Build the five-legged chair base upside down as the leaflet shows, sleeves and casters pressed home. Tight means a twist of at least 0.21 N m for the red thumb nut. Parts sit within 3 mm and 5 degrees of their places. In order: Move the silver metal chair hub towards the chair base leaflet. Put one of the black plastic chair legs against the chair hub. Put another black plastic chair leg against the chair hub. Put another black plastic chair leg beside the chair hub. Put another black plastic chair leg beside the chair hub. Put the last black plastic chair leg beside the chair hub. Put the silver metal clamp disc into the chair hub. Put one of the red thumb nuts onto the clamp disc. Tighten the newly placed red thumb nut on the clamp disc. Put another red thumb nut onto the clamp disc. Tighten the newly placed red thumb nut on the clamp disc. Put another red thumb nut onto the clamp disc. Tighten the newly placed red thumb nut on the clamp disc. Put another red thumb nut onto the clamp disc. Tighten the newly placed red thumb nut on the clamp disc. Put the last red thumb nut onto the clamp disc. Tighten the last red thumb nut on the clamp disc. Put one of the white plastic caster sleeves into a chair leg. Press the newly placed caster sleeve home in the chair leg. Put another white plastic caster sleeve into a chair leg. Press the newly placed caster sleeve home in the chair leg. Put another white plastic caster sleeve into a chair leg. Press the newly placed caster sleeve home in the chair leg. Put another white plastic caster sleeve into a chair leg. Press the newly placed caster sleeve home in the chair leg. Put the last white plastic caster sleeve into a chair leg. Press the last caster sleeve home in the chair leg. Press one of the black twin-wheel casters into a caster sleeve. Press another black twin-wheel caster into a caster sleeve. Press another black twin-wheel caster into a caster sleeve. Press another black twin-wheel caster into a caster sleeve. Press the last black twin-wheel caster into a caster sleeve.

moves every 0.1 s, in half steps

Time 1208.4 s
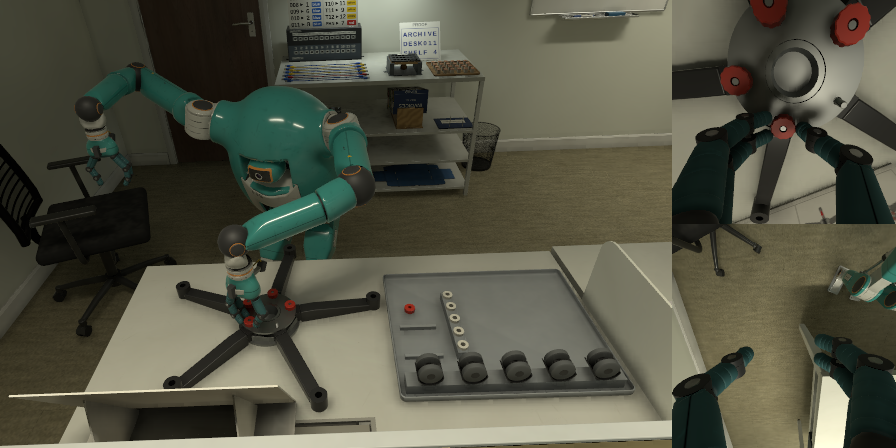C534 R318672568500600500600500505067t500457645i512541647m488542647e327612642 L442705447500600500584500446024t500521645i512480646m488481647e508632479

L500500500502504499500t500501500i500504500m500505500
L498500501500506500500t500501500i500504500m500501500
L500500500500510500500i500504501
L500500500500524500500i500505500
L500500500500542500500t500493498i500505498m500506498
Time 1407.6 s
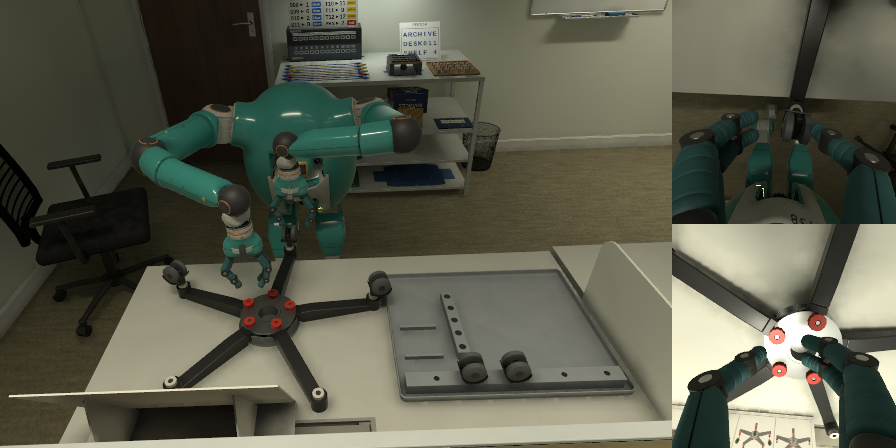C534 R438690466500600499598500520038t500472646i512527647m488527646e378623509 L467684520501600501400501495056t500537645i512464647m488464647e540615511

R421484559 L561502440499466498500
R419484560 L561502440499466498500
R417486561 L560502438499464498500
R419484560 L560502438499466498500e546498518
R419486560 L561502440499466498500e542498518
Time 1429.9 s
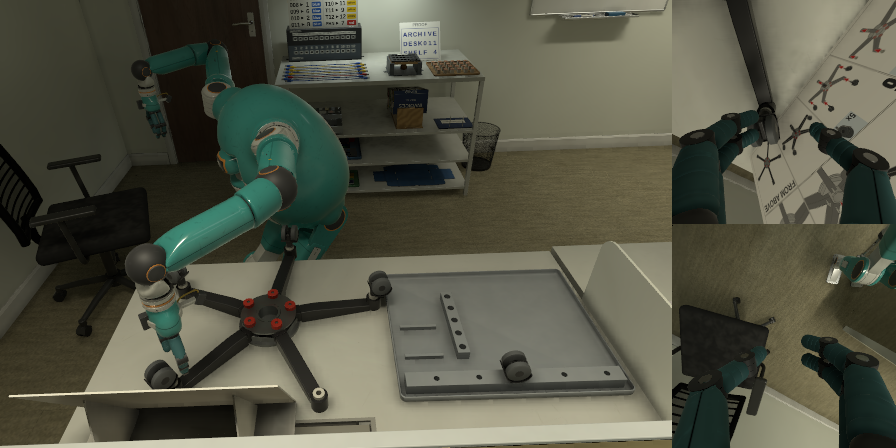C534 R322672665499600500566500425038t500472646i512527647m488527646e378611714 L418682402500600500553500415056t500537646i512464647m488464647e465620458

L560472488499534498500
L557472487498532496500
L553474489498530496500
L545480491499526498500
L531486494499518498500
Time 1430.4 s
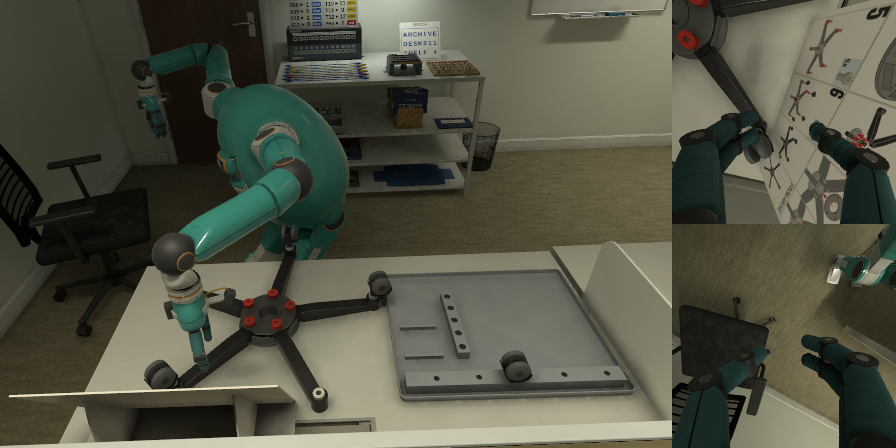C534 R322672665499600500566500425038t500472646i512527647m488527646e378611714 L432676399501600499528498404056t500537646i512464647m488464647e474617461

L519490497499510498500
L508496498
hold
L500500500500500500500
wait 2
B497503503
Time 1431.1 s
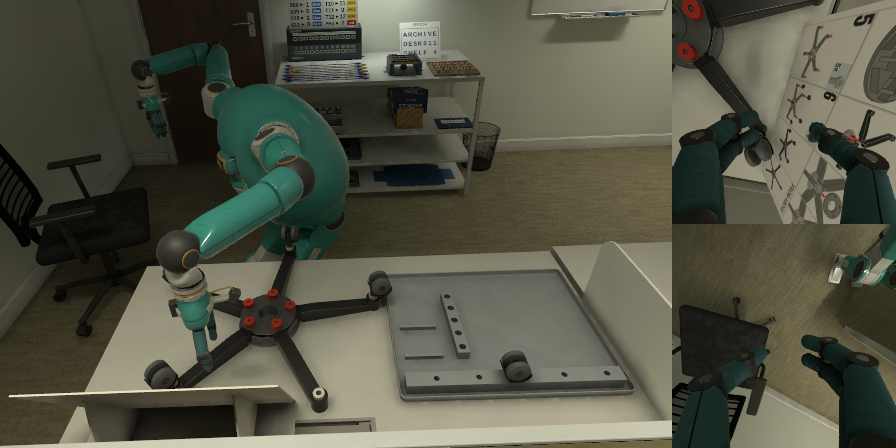C534 R322672665499600500566500425038t500472646i512527647m488527646e378611714 L434675399502600498525498403056t500537646i512464647m488464647e475616461

B493508509
B488514515
L504502498 B484519521
B480524526
B476528530
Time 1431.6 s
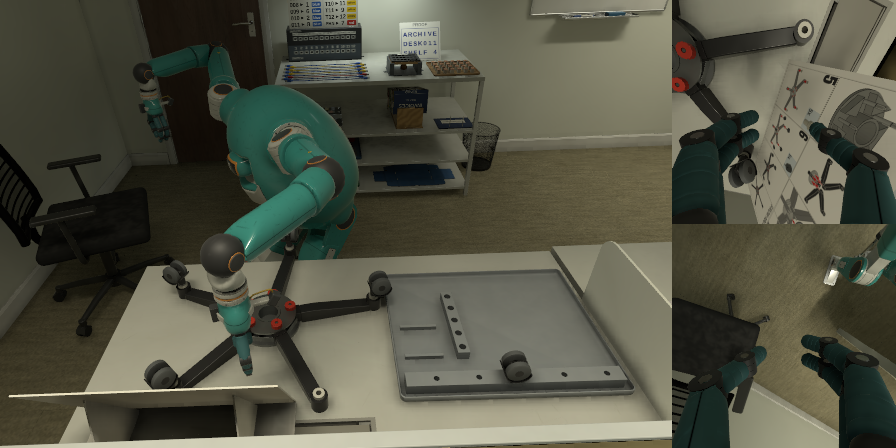C534 R328672653500600500570500429038t500472646i512527647m488527646e381611706 L456675395502600498531498405056t500537646i512464647m488464647e494616460

B473530533
B471532536
B470534538
B470534538
B470534538
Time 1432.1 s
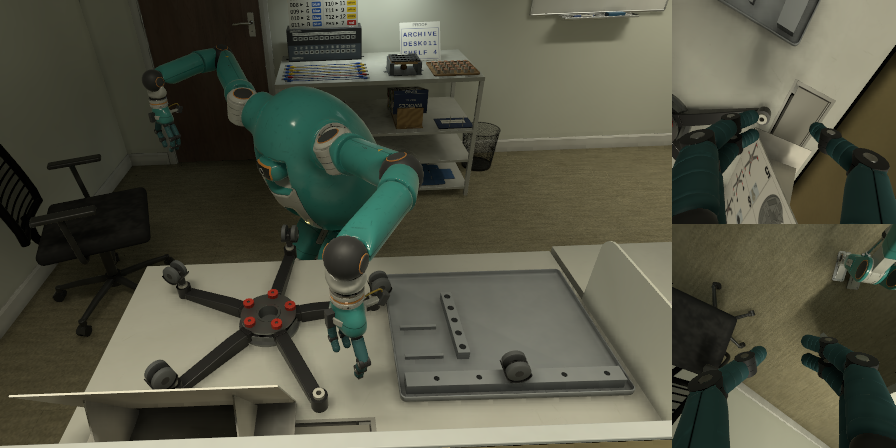C534 R345672630500600500580500439038t500472646i512527647m488527646e390611690 L508675392502600499544498410056t500537646i512464647m488464647e536616462

B471532536
B474529533
B477526530
B480523526
B484519520
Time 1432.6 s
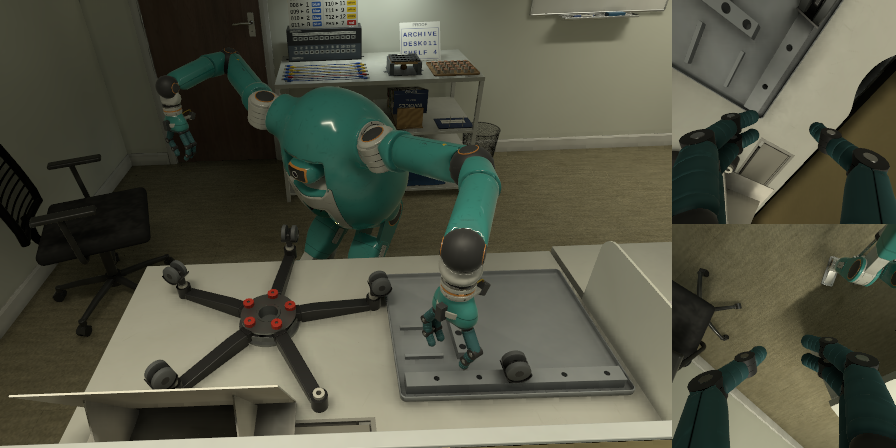C534 R362672613499600500586500450038t500472646i512527647m488527646e399611677 L553675396502600499555498416056t500537646i512464647m488464647e572616469

B489514514
B493508509
hold
hold
hold
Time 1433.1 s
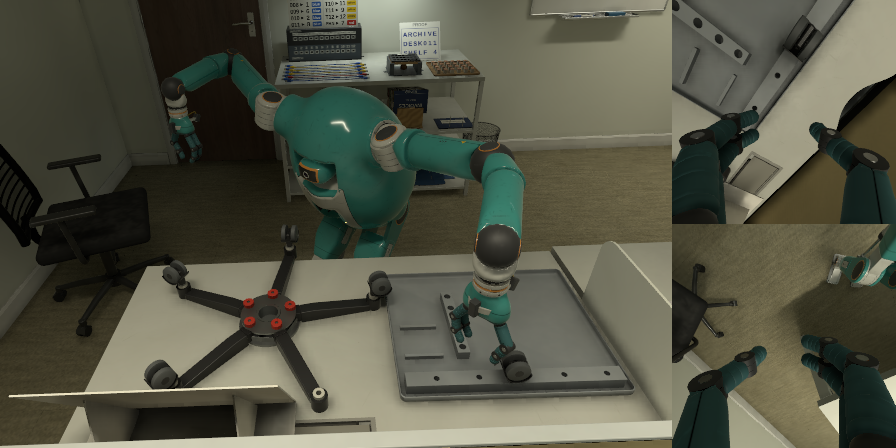C534 R367672609499600500588500452038t500472646i512527647m488527646e402611675 L564675398502600499557498418056t500537646i512464647m488464647e581616471

hold
hold
hold
hold
L514504504500508500500
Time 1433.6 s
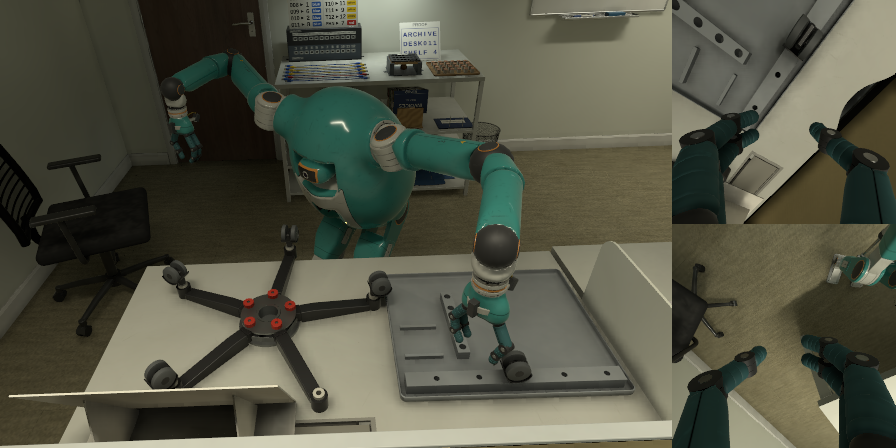C534 R367672609499600500588500452038t500472646i512527647m488527646e402611675 L564675398502600499557498418056t500537646i512464647m488464647e581616471

L529510512499518498500
L544514517501526497500
L552516520501532497500
L557518521500534496500
L557518521500536496500
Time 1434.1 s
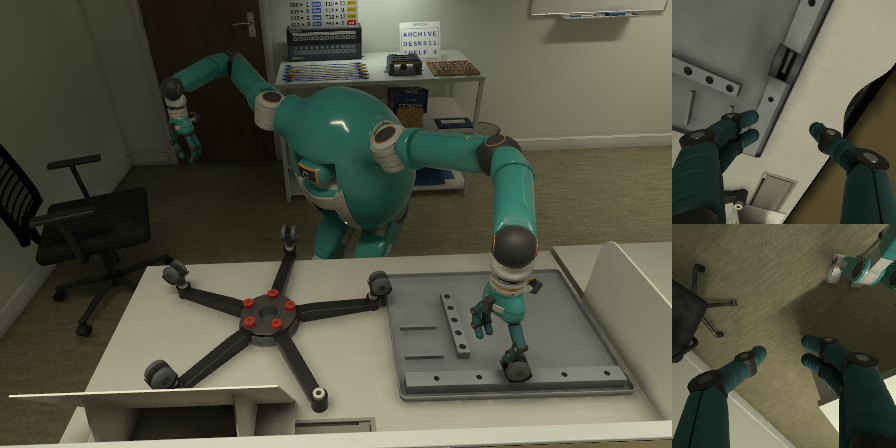C534 R367672609499600500588500452038t500472646i512527647m488527646e402611675 L576679403505600498535497406056t500537646i512464647m488464647e587614477

L557516521501536497500
L554518520501534497500
L549522519501530497500
L540522515501524497500
L523522508501514497500
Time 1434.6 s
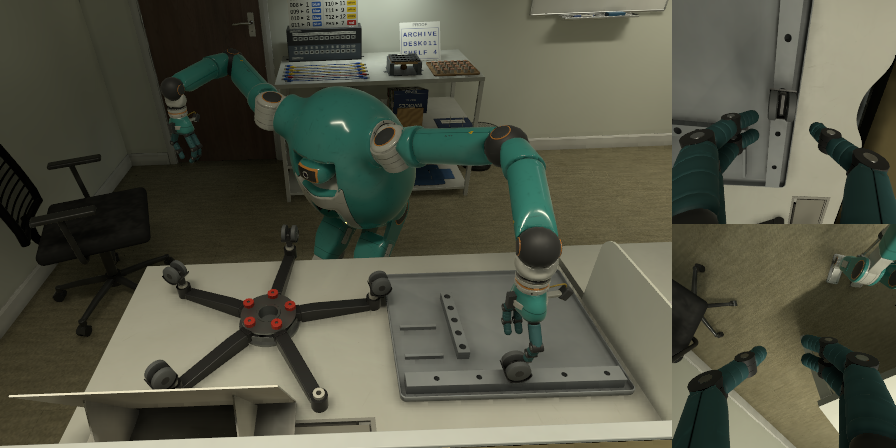C534 R367672609499600500588500452038t500472646i512527647m488527646e402611675 L589683408506600498508497400056t500537646i512464647m488464647e592611482

L508520502
L503514501
hold
hold
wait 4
L497498499
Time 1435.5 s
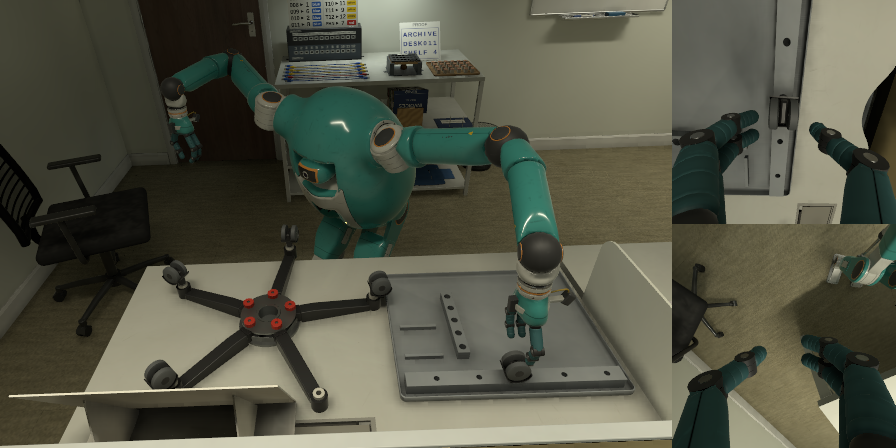C534 R367672609499600500588500452038t500472646i512527647m488527646e402611675 L591687408507600498504498400056t500537646i512464647m488464647e592611482

hold
hold
hold
L502522499504502500500
L504544498507504501500
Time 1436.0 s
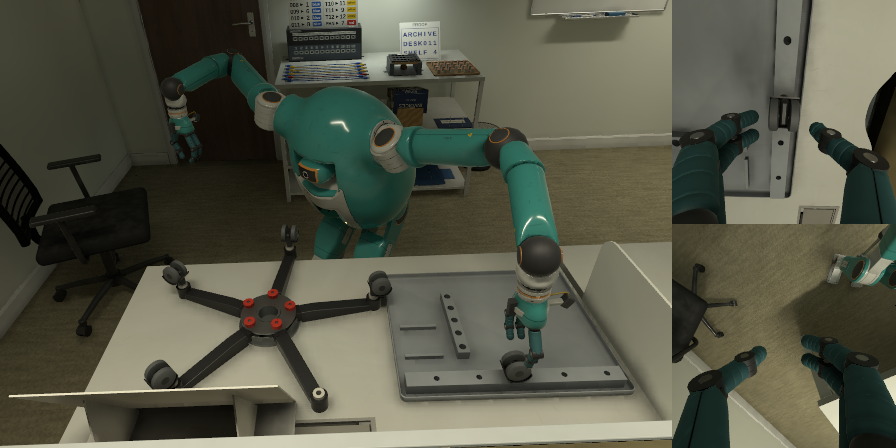C534 R367672609499600500588500452038t500472646i512527647m488527646e402611675 L591690408507600500503500400056t500537646i512464647m488464647e591612481

L504548498
L504540500502500499500
L503530501
L503522501
L500512500
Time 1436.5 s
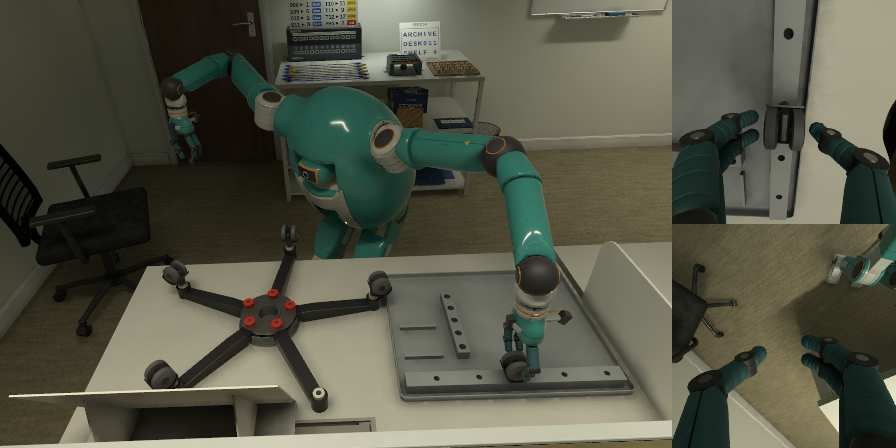C534 R367672609499600500588500452038t500472646i512527647m488527646e402611675 L592699408507600501502501400056t500537646i512464647m488464647e589615478

hold
hold
L500500500
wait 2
Lt500495500i500505500m500505500
hold
Lt500495500i500505500m500505500
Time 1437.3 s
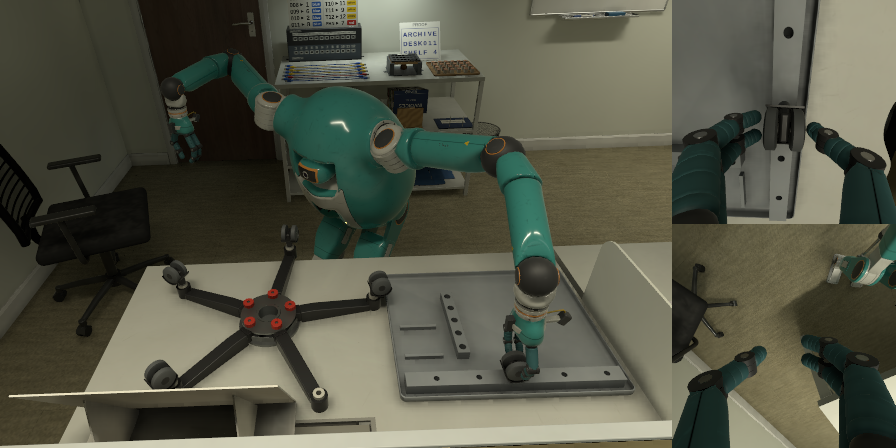C534 R367672609499600500588500452038t500472646i512527647m488527646e402611675 L592699408507600501502501400048t500533646i512468647m488468647e589615478

Lt500495500i500505500m500505500
Lt500494500i500505500m500505500
Lt500494500i500505500m500505500
Lt500499500i500505500m500505500
Lt500485495i500511497m500511497
Lt500470488i500522493m500522493
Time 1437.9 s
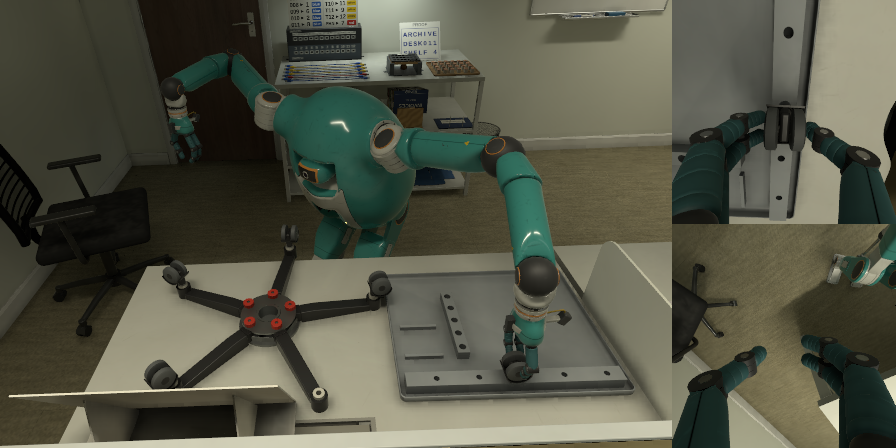C534 R367672609499600500588500452038t500472646i512527647m488527646e402611675 L592699408507600501502501400039t500529646i512473647m488473647e589615478

Lt500459479i500530488m500530488
Lt500461480i500530488
Lt500461480i500532487m500531487
hold
hold
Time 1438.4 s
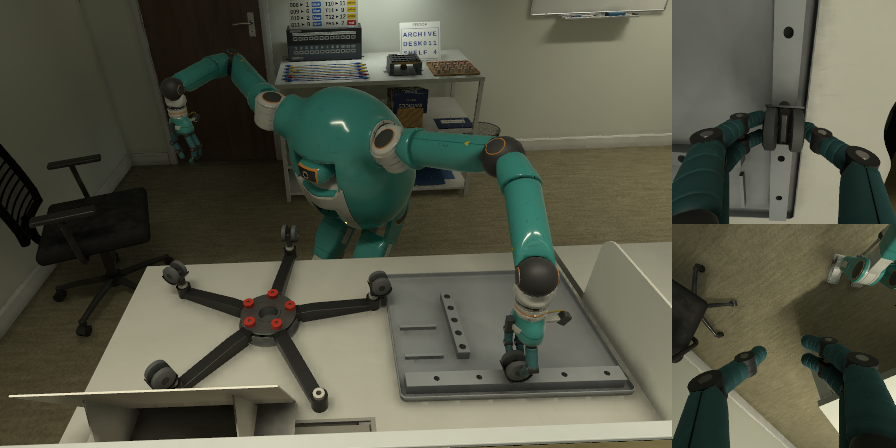C534 R367672609499600500588500452038t500472646i512527647m488527646e402611675 L592699408507600501502501400036t500526645i512473647m488473646e589615478

L500478500
L497456499
L496446500
L497448499
L497462499500490500500
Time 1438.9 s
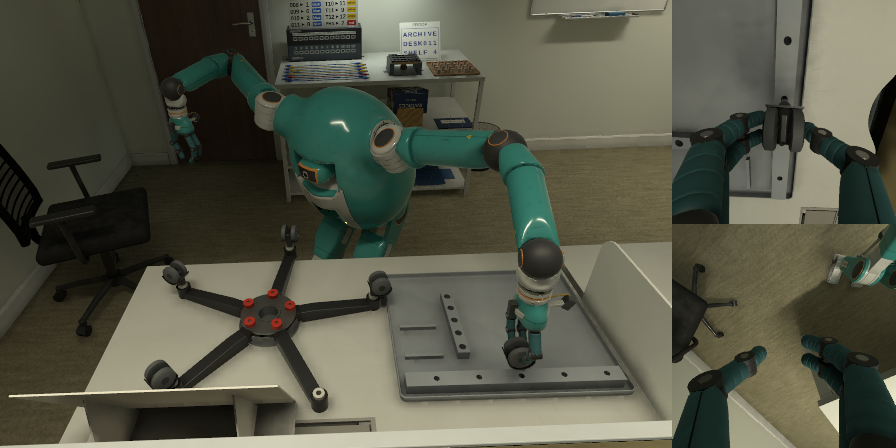C534 R367672609499600500588500452038t500472646i512527647m488527646e402611675 L591688408507600501503501400036t500526645i512473647m488473646e590613480

L496476497498478501500
L498488496498470501500
L499494498498466501500
L497498499498464501500
L498498496498464501500
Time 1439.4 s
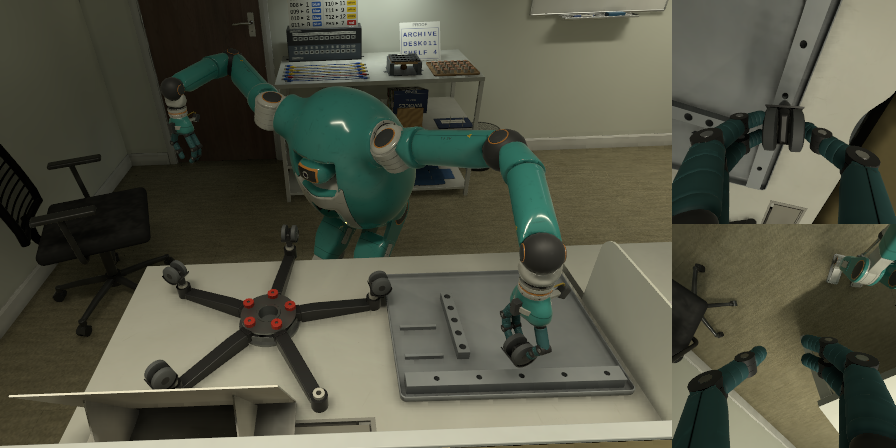C534 R367672609499600500588500452038t500472646i512527647m488527646e402611675 L590685407506600501533499406036t500526645i512473647m488473646e590612480

L498498496498464501500
L496496497498464501500
L497496499498464501500
L499498498498464501500
L498498496498464501500
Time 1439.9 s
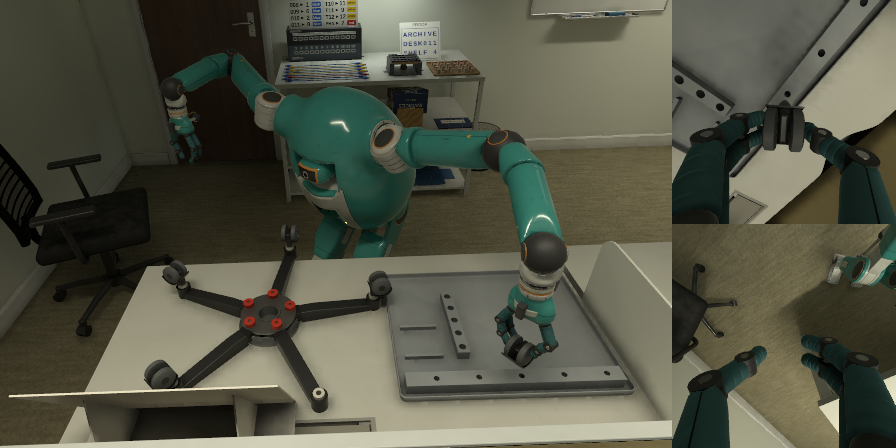C534 R367672609499600500588500452038t500472646i512527647m488527646e402611675 L590684407505600501561498420036t500526645i512473647m488473646e590613480

L498498496498466501500
L498496496497466499500
L498496496497464499500
L497496499498464501500
L497498499498466501500
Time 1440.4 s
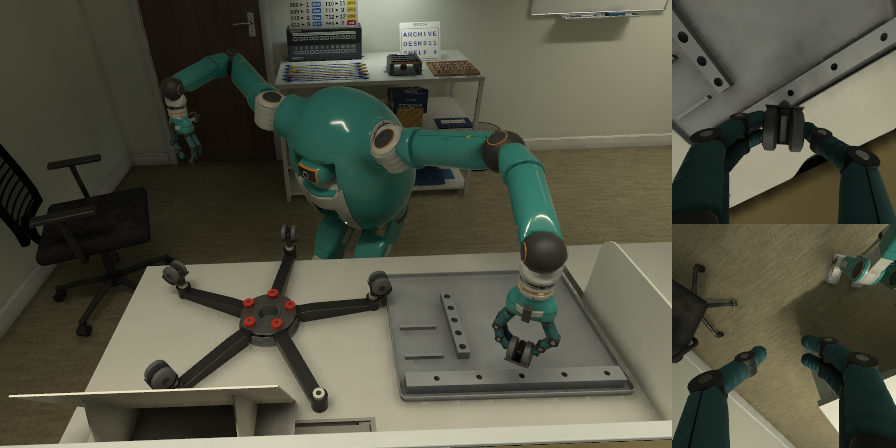C534 R367672609499600500588500452038t500472646i512527647m488527646e402611675 L589684406505600501586497448036t500526645i512473647m488473646e589613479

L499498498498468501500
L499498498498472501500
L499498498498480501500
L499498498498488501500
L500498500500494500500
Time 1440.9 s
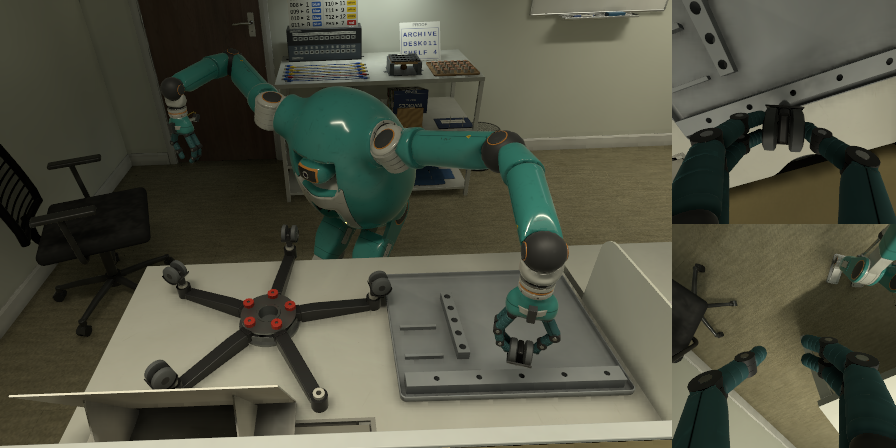C534 R367672609499600500588500452038t500472646i512527647m488527646e402611675 L589683405504600500594496466036t500526645i512473647m488473646e589613479

hold
hold
B500499499
B502496493
B506489481
B510482468
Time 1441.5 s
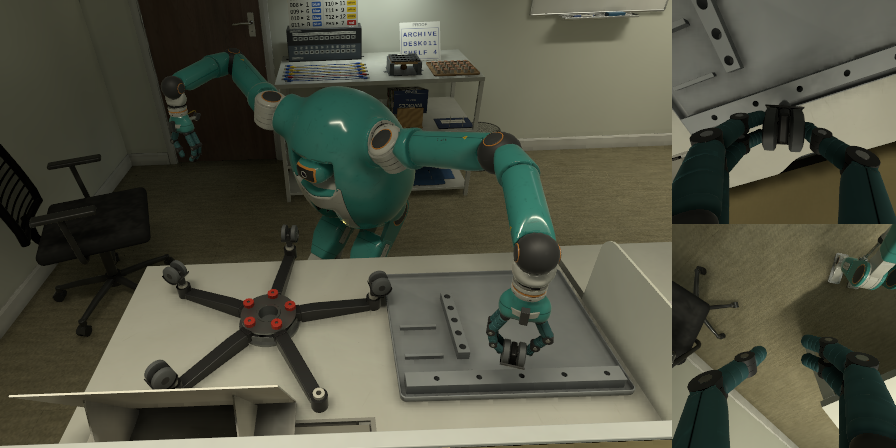C534 R366671612499600500587501450038t500472646i512527647m488527646e402611678 L583684404504600500593497464036t500526645i512473647m488473646e584613477

B513475458
B516470450
B517468445
Lt500462481m500532487 B516467443
B515469446
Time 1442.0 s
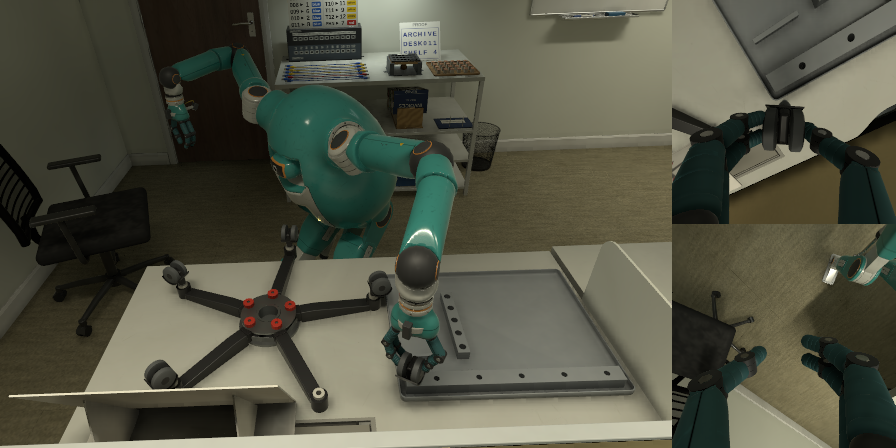C534 R354672643499600500575500434038t500472646i512527647m488527646e403611700 L527683396504600500585496447036t500526645i512473647m488473646e543613468

B514473453
B511478462
B508485474
B504493487
hold
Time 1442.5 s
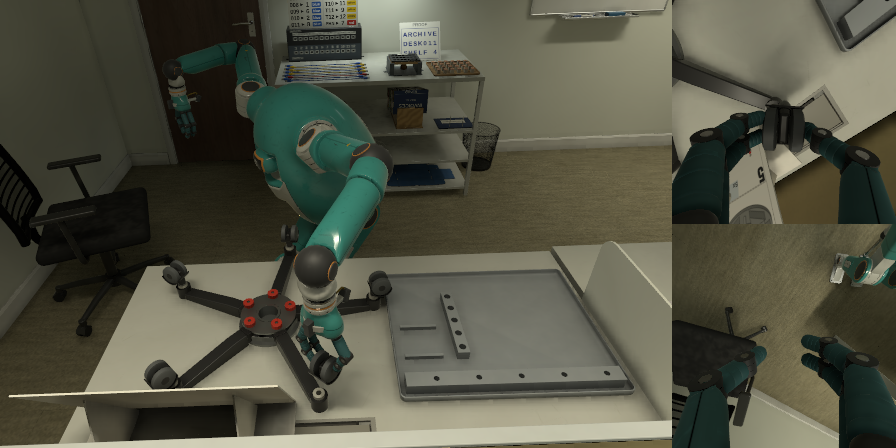C534 R350672664500600500566500425038t500472646i512527647m488527646e406611714 L491683398504600499577496437036t500526645i512473647m488473646e516613467

hold
hold
hold
hold
hold
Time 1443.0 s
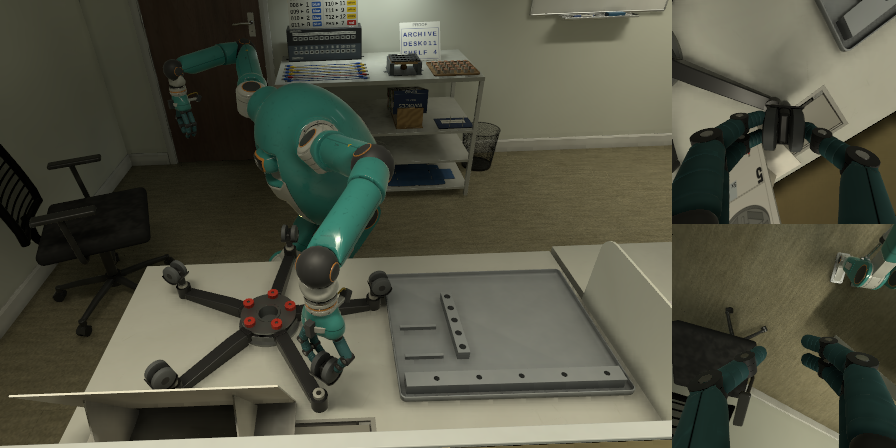C534 R351672664499600500567500425038t500472646i512527647m488527646e407611714 L492683398504600499577496437036t500526645i512473647m488473646e517613467

hold
L499500498500490500500
L497498499500480500500
L496498500498472501500
L495498498499466503500
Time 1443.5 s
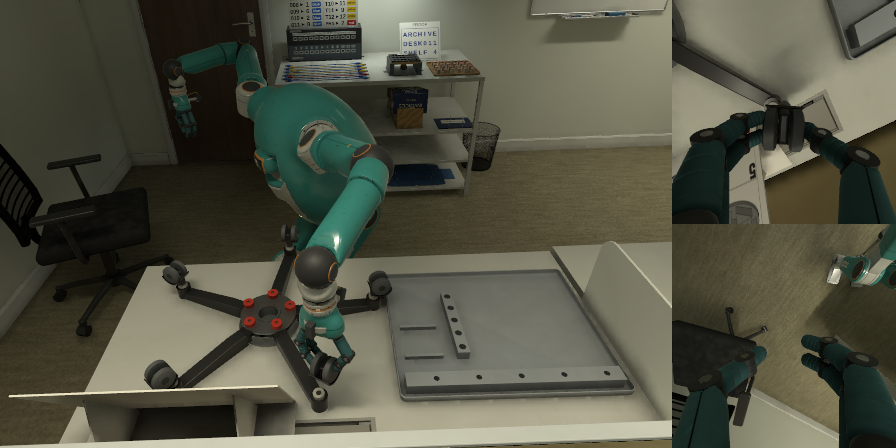C534 R351672664499600500567500425038t500472646i512527647m488527646e406611714 L491683397504600499587496451036t500526645i512473647m488473646e517613467

L496498497499464503500
L495498498499462503500
L495498498498462501500
L495498498500464500500
L495498498501464502500
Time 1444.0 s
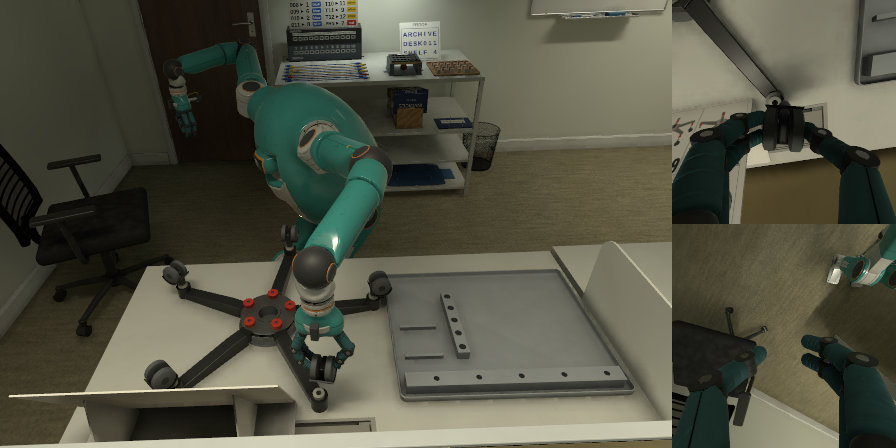C534 R351672664499600500567500425038t500472646i512527647m488527646e406611714 L490683397503600500599497484036t500526645i512473647m488473646e516613466

L495498496499462503500
L495498496499462503500
L495498498501464502500
L495498498500464500500
L495498498500462500500
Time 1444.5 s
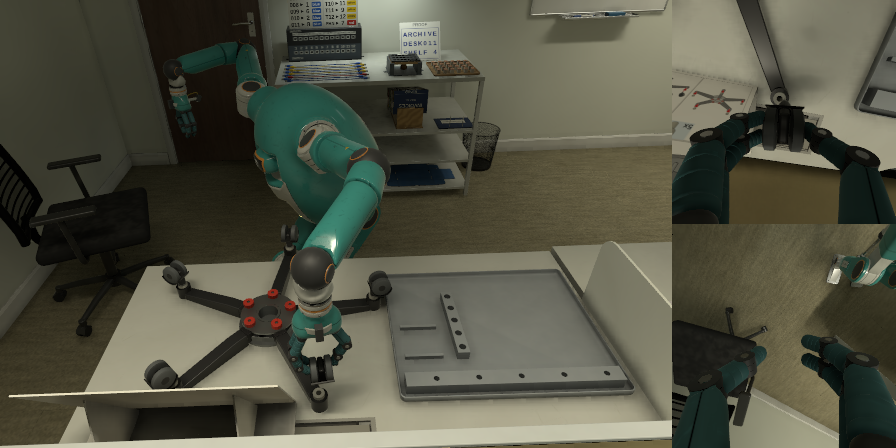C534 R351672664499600500567500425038t500472646i512527647m488527646e406611714 L488682396502600500599499516036t500526645i512473647m488473646e515614465

L496498497499462503500
L496498497499464503500
L496500497500466500500
L496506497500472500500
L497516499501484502500
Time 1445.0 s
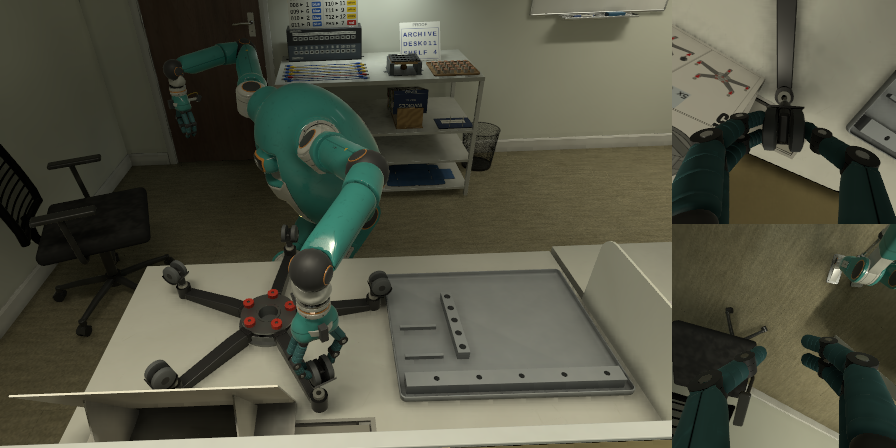C534 R351672664499600500567500425038t500472646i512527647m488527646e406611714 L487683395501600500587500549036t500526645i512473647m488473646e514615465

L498520501500494500500
L500514500500498500500
Lt500463482i500532486
hold
hold
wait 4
